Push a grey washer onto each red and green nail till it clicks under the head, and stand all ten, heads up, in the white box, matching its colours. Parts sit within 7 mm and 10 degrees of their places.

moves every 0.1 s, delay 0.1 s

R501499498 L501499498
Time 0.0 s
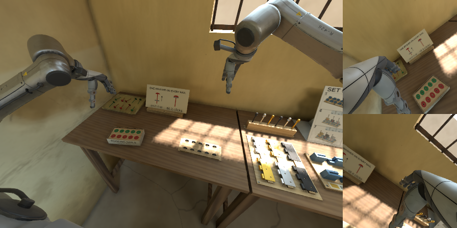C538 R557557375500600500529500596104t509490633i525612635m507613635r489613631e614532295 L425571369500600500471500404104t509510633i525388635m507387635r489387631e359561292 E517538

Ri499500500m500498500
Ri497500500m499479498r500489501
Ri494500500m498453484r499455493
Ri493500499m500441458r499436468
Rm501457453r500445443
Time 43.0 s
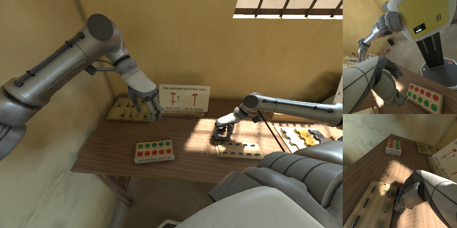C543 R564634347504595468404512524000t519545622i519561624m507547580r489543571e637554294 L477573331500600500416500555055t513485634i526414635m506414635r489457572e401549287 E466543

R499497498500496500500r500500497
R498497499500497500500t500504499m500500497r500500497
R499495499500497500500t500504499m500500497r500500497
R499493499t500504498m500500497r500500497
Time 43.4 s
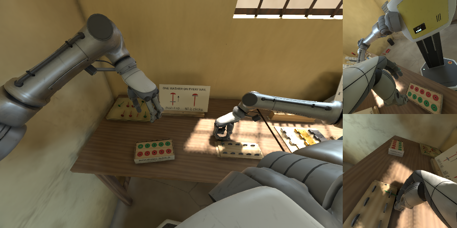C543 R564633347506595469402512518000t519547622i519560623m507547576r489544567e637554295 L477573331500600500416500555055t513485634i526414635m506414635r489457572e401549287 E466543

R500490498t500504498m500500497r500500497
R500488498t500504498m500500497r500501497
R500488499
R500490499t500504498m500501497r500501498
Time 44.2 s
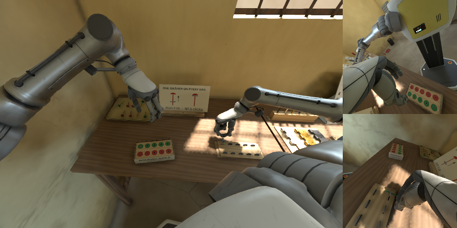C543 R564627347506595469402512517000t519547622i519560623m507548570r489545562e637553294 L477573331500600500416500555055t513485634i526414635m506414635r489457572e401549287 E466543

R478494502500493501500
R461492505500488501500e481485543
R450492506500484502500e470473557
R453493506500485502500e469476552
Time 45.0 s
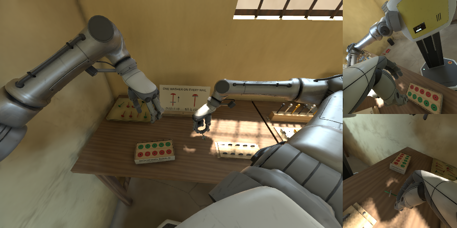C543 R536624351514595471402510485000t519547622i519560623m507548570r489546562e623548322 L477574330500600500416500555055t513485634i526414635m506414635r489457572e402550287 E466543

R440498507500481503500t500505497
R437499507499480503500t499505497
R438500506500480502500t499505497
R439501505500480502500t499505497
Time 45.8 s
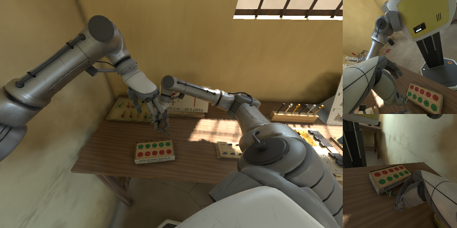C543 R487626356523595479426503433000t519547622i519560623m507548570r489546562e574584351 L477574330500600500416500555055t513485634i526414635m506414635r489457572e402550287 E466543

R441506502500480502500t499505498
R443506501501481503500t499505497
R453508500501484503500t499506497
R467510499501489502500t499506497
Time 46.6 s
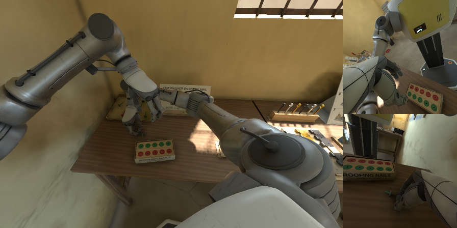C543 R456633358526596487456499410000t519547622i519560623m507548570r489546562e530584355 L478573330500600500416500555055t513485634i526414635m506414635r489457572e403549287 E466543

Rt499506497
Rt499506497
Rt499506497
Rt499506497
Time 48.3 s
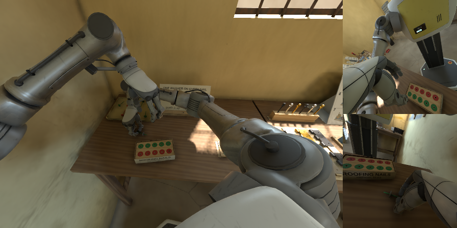C543 R455634358525596487455499411001t518539622i518566623m507547572r489545564e531584356 L477573330500600500416500555055t513485634i526414635m506414635r489457572e403549287 E466543

R500493499m500499504r500499504
R500488499501500500500m500500502
R501485504502504500500m500500502r500500501
R502485510502510500500r500500501
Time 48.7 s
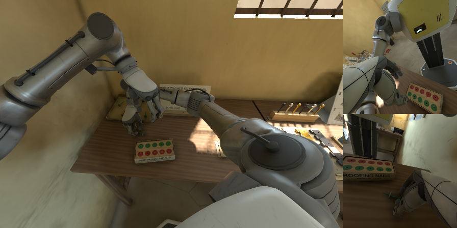C543 R456632358525596487455500411004t517536622i518567624m507546578r489543570e531583356 L477573330500600500416500555055t513485634i526414635m506414635r489457572e403549287 E466543

R503487519504518500500
R504491526506524500500
R505493530506528500500
R505495530506529500500
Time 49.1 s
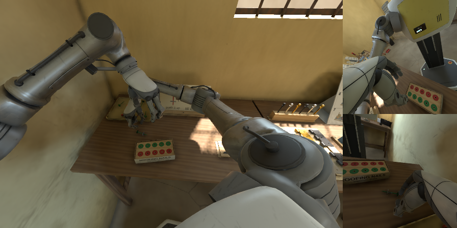C543 R456626366522597487435505424005t517536622i518566624m507547580r489543571e538580358 L477573330500600500416500555055t513485634i526414635m506414635r489457572e403549287 E466543

R505497530507529501500
R505498531508528501500
R505500530507528500500
R504501528507527500500
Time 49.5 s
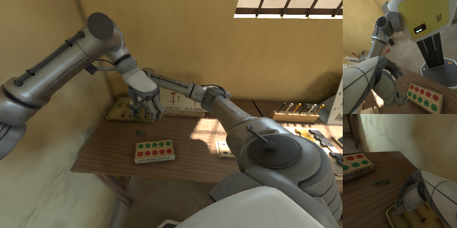C543 R458625380517598488410510458005t517536622i518566624m507547580r489543571e548579358 L477573330500600500416500555055t513485634i526414635m506414635r489457572e402549287 E466543

R503503522506521500500
R502504514504514501500
R501503507502508500500
R501501501501503500500e500497501
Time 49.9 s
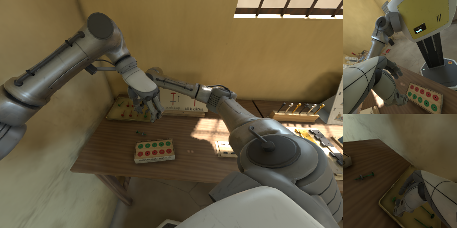C543 R459626390513599490401512488005t517536622i518566624m507547580r489543571e553580357 L477573330500600500416500555055t513485634i526414635m506414635r489457572e402549287 E466543

Re499498501
R500499498
hold
R499502499
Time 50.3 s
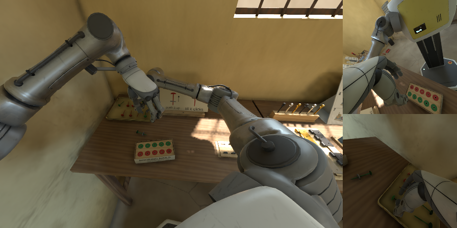C543 R460627391513599490401512491005t517536622i518566624m507547580r489543571e554580357 L477573330500600500416500555055t513485634i526414635m506414635r489457572e402549287 E466543

R500506499
R500510498
R500512498501500500500
R500510499
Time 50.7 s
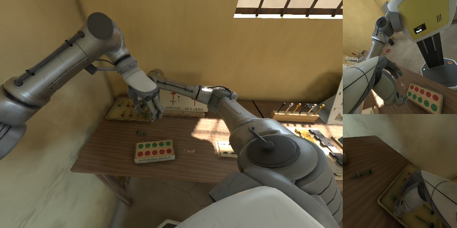C543 R460629391513599490401512491005t517536622i518566624m507547580r489543571e554581357 L477573330500600500416500555055t513485634i526414635m506414635r489457572e402549287 E466543

R501506499
hold
R500500498
hold
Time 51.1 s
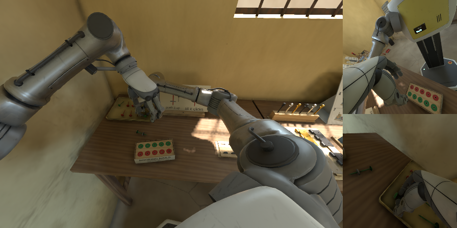C543 R460633391513599491401512491005t517536622i518566624m507547580r489543571e554583356 L477573330500600500416500555055t513485634i526414635m506414635r489457572e402549287 E466543

hold
Rt500501500i500498500
Rt501505500i501495500
Ri501494500
Rt501505500i501494499
Rt501505500i500494499
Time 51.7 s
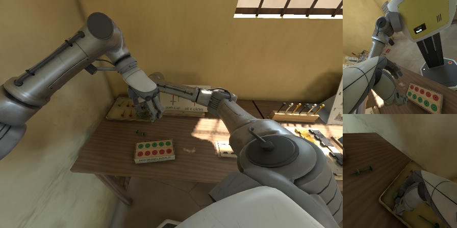C543 R460633391513599491401512491000t518539622i519562624m507547580r489543571e554583356 L477573330500600500416500555055t513485634i526414635m506414635r489457572e402549287 E466543

Rt501505500i500495499
Rt501505500i500496500
R500498499t500502499i500498499
R500498499t500503498i501496497m500500497r500500497
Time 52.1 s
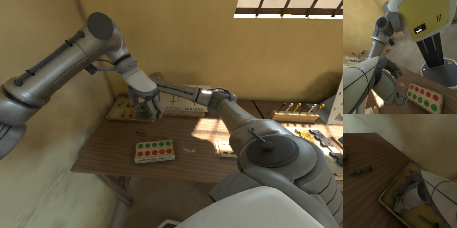C543 R460633391513599491401512491000t518543623i519558624m507547580r489543571e554583356 L477573330500600500416500555055t513485634i526414635m506414635r489457572e402549287 E466543

R500496499t500503498
R500494499t500505499i501495498m500500496r500500497
R500490499t500505499m500500497r500500497
R500486498t500505499m500500497r500500497
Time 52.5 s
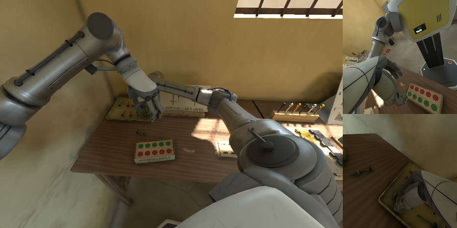C543 R460632391513599491401512491000t519544622i520556623m507547576r489543568e554582357 L477573330500600500416500555055t513485634i526414635m506414635r489457572e402549287 E466543

R500485498t500504498m500500497r500500497
R500487498t500504498m500500497r500500497
R499492498
Rt500505498m500501497r500501498
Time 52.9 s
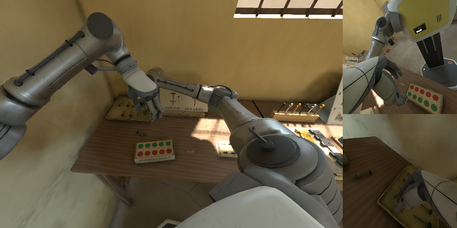C543 R460627391513599491401512491000t519544622i520556623m507547573r489543565e554580357 L477573330500600500416500555055t513485634i526414635m506414635r489457572e402549287 E466543

hold
R500499499
R501498498t500505498r500501499 L500500498
R508496493 L498505501
R518494487499501501500 L495512505
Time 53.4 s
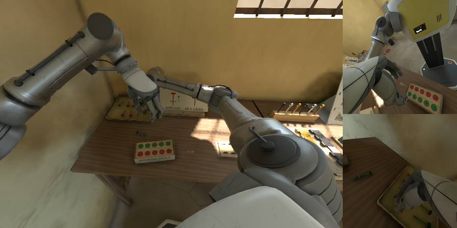C543 R460626390513599491401512491000t519544622i520556623m507548570r489545563e554579357 L477573330500600500416500555055t513485634i526414635m506414635r489457572e402549287 E466543

R533490479498502501500 L490524510500498500500
R545486471497502501500 L487534515501497501500e498513498
R552485466497502502500 L484540518501496501500e496508497
R553486464496502502500 L482542519501496500500e498510498
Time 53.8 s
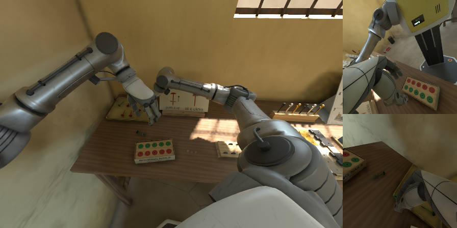C543 R473623382511599489401511493000t519544622i520556623m507548570r489545562e570578354 L474583335500600500415500553055t513485634i526414635m506414635r489457572e402554286 E466543

R553488464496502501500 L482543520501497500500e503515500
R552489464496503501500 L482543520501497500500
R552492463495503501500 L482543520501496500500
R553493462495502501500 L482543520501496500500
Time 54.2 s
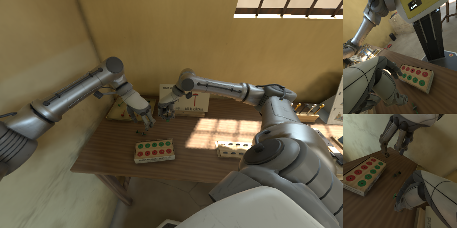C543 R497617366507598484400507497000t519544622i520556623m507548570r489545562e596570344 L465604345500600500412500548055t513485634i526414635m506414635r489457572e402559286 E466543

R553495461496502501500e550449463 L483542519501497501500
R552497461496503501500 L485540518501497501500
R545499465496502501500 L489528513
R539500469497502501500 L492516507501498500500
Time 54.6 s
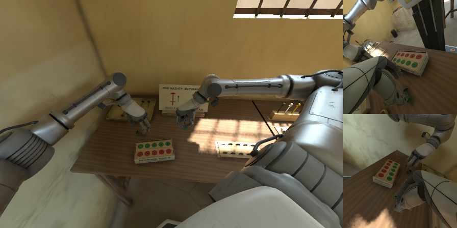C543 R518616350505598479400505500000t519544622i520556623m507548570r489545562e617549329 L458622354500600499410500543055t513485634i526414635m506414635r489457572e407567287 E466543

R534501470497501501500 L495509504
R537503466496501501500e468407490 L497505501
R544505463496503501500e476435485
R548506462497504502500 L500499499
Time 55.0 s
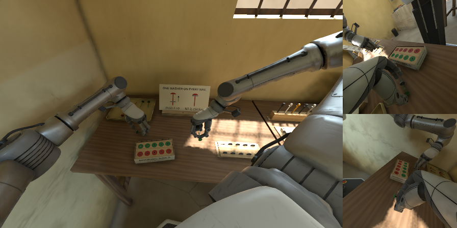C543 R534618336502597475400503502000t519544622i520556623m507548570r489545562e612510321 L457626356500600500409500542055t513485634i526414635m506414635r489457572e410570288 E466543

R548510460497503502500
R545513459496502501500e510495481
R541515460496502501500e515504482
R530516468496501501500e515510489
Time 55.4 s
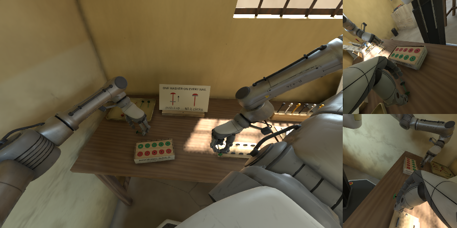C543 R553622320498596471400500507000t519544622i520556623m507548570r489545562e612499312 L457625356500600500409500542055t513485634i526414635m506414635r489457572e409569288 E466543

R519515477e511513497
R510514488e507513502
R504510495499500499500e505511504
R500505498
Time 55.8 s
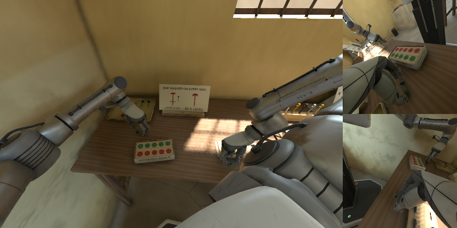C543 R561629312497595468400500508000t519544622i520556623m507548570r489545562e617503308 L456626356500600500409500542055t513485634i526414635m506414635r489457572e409569288 E466543

hold
hold
R500499499
hold
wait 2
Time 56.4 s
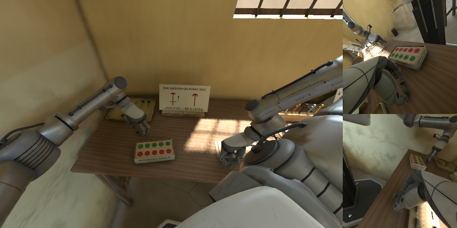C543 R561630312497595468400500508000t519544622i520556623m507548570r489545562e617505309 L456626356500600500409500542055t513485634i526414635m506414635r489457572e409570288 E466543

R500500500
hold
R500499499
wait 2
R500501500 L500503499500497500500
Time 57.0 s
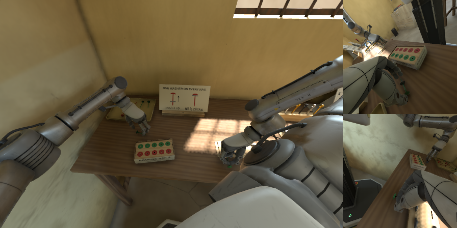C543 R561630313497595468400500508000t519544622i520556623m507548570r489545562e617505309 L456626356500600500409500542055t513485634i526414635m506414635r489457572e409570288 E466543

R500503501 L500507500500494500500
R500503502 L500510501500494500500
R500502504 L500512500500495500500
R500500506 L500510499
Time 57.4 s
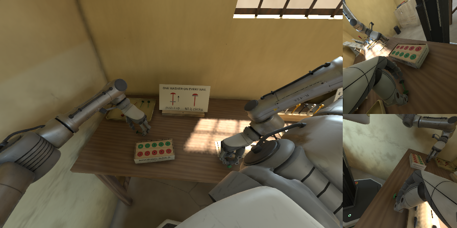C543 R561631313497595468400500508000t519544622i520556623m507548570r489545562e618506310 L456629357500600500407500537055t513485634i526414635m506414635r489457572e409571287 E466543

R501499507t500505497i500497499r500501500 L500506498501499500500
R501499505
R500499502
R500499501 L500499499
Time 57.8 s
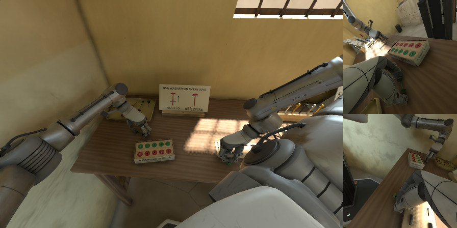C543 R561632316497595468400500508000t519544622i520556623m507548570r489546562e618507311 L457632357500600500406500534055t513485634i526414635m506414635r489457572e409574286 E466543

hold
hold
hold
hold
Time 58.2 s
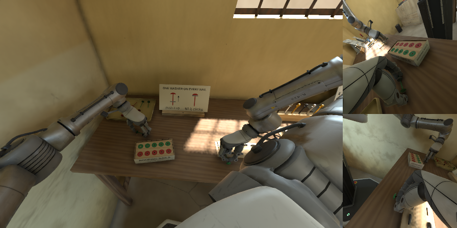C543 R561632317497595468400500508000t519544622i520556623m507548570r489546562e618507311 L457632357500600500406500534055t513485634i526414635m506414635r489457572e409574286 E466543

L500499498t500498500i500501500m500501500
L500499498500499500500t501495500i500505500m500505500
L500499498
Lt501495500i500505500m500505500
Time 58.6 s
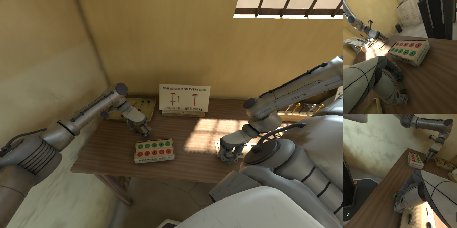C543 R561632317497595468400500508000t519544622i520556623m507548570r489546562e618507311 L457632357500600500406500534052t513483634i526415635m506415635r489457572e409574286 E466543

Lt501496500i500505500m500505500
Li500505500m500505500
Lt501497500i500505500m500505500
Lt501497500i500505500m500505500
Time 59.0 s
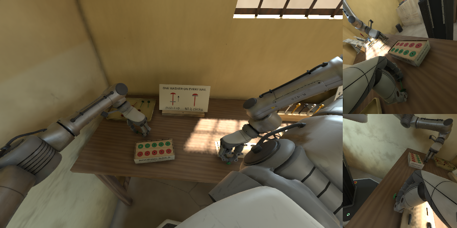C543 R561632317497595468400500508000t519544622i520556623m507548570r489546562e618507311 L457632357500600500406500533040t514478634i526422635m506422635r489457572e409574286 E466543

Lt501496500i500505500m500505500
Li500505500m500505500
Lt501496500i500505500m501505500
Lt501496500i500505500m501505500
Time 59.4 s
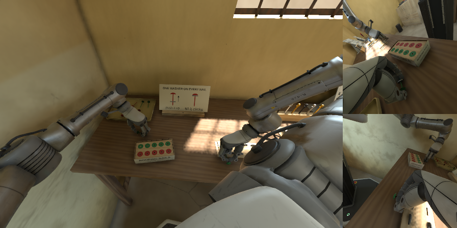C543 R561632317497595468400500508000t519544622i520556623m507548570r489546562e618507311 L457632357500600500406500533030t515474634i526427636m506428635r489457572e409574286 E466543

Li500506500m500505500
R500499501 Lt501496500i500506500m500505500
R500500504 L500499498t501496500i500506500m500505500
R500500507 Li500506500m500505500
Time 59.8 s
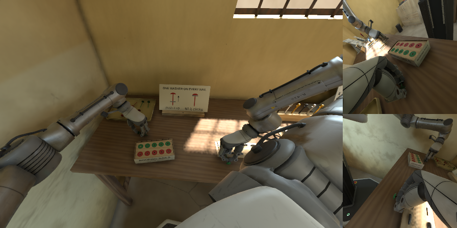C543 R561632317497595468400500508000t519544622i520556623m507548570r489546562e618507311 L457632357500600500406500533020t515470634i526434636m507434635r489457572e409574286 E466543

R500499507 Lt501496501i500506500m500505500
R500498505 Li500507500m500506500
R500496503 Lt501495500i500507499m500506499
R500492500502500500500 Lt501493500m500505500
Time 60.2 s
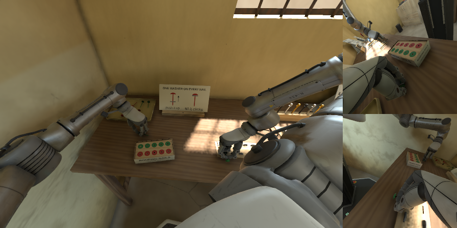C543 R561632320497595468400500508000t519544622i520556623m507548570r489546562e618508311 L457632357500600500406500533011t516467635i526439636m507439636r489457572e408574286 E466543

R500488499504500500500 Lt500497499i499502499m500501499
R500484498505500500500 Lt501490497i498504498m499503498r500500499
R499485497505500500500e501489485 Lt502482494i497508497m499507496r500500497
R500490498e503495488 Lt502477492i497511496m499510495
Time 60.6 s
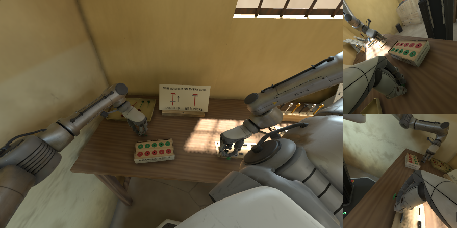C543 R561627321498596472400500508000t519544622i520556623m507548570r489546562e617503308 L457632357500600500406500533005t516464635i526443636m507443635r489457571e408574286 E466543

R500494498502500500500e503499493 Lt502478492r500500497
Re502501497 Lt502478492i498512495m499510495r500500497
R500497499500500500500 Lt502478492r500500497
Lt502479492r500500497
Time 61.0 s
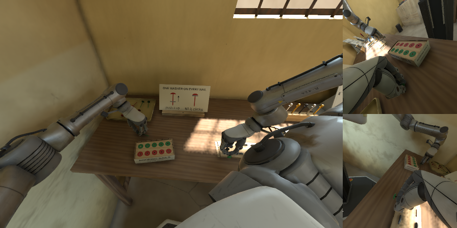C543 R561624321498597476400500509000t519544622i520556623m507548570r489546562e618501303 L457632357500600500406500533003t516462634i525443636m507444635r489456568e409574286 E466543

R500497499 Lt501479492r500500497
Lt501479492r500499497
R500497499 Lt501479492r500499497
Lt501479492
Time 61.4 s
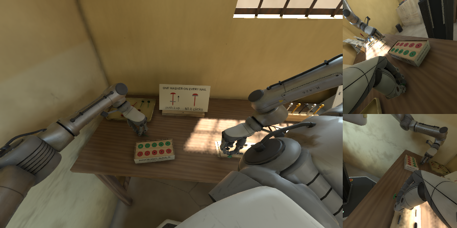C543 R562624321498597475400500508000t519544622i520556623m507548570r489546562e618501303 L457632357500600500406500533002t516462634i526445635m506444635r489456564e409574286 E466543

R499497498 Lt501479492r500499498
Lt501479492
Lt501479492r500499499
R500499499 Lt501479492r499498499
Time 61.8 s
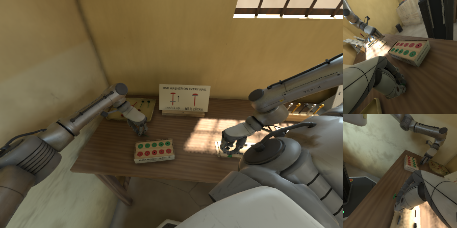C543 R561623321498597475400500508000t519544622i520556623m507548570r489546562e618500302 L457632357500600500406500533002t517462634i526444635m506444635r489454561e409574286 E466543

Lt501479492
Lt501479492
Lt501479492
Lt500479492
Rt500506497i500498499 Lt500479492
R497497503 L500496499t500479492e502494503
R490495513 L500489499t500479492
R481493526500502500500 L500480497501503501500t500479492
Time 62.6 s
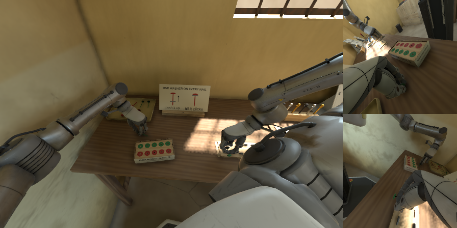C543 R561622322498597475400500508000t519544622i520556623m507548570r489546562e618500302 L457631357500600500406500533002t517462634i526445635m506444635r488453560e408573286 E466543

R469492539500504500500 L501473493503507503500t500479492
R460493545501506500500 L502467489505513506500t500479492
R455497545501510500500 L502464484508520509500t500479492
R455501539501513500500 L503468482509523511500t500479492
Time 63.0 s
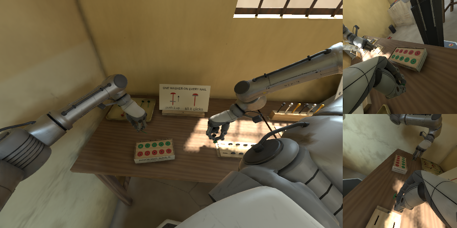C543 R549620337497597475401500513000t519544622i520556623m507548570r489546562e617506310 L457621355495600505410494543002t517462634i526445635m506444635r488453560e405567287 E466543

R459504529501514500500 L503477483508521510500t500479492
R463506523502514500500 L502485485506518508500t500479492
R466508519502515501500 L501490486506517508500t499479492e498486501
R469508513502515501500 L501494488505515507500t499479492
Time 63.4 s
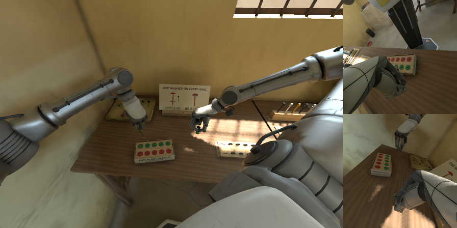C543 R532622351494597475405502531000t519544622i520556623m507548570r489546562e617518320 L458611349485597520429475566002t517462634i526445635m506444635r488453560e402560286 E466543

R472509508502514501500e507541509 L501498489504513506500t499479492
R474509506502514501500e506552507 L501499489504512505500t499479492
R476511507501515501500t500506497 L501499490505511505500t499479492
R477514506501515501500t500506497 L501499491504510505500t499479492
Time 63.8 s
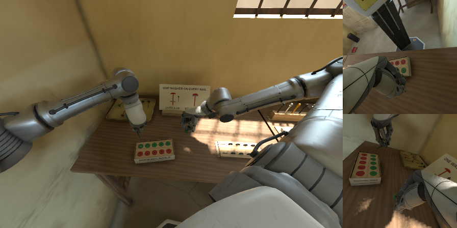C543 R518627357488597478415501552000t519544622i520556623m507548570r489546562e619535325 L458609345481593532448463577002t517462634i526445635m506444635r488453560e400556286 E466543

R481516503502513501500t500506497 L500500492503509504500t499479492
R490514500t500506497 Lt499479492
R497510499501502500500t500506497 Lt499479492
Rt500506497 Lt499479492
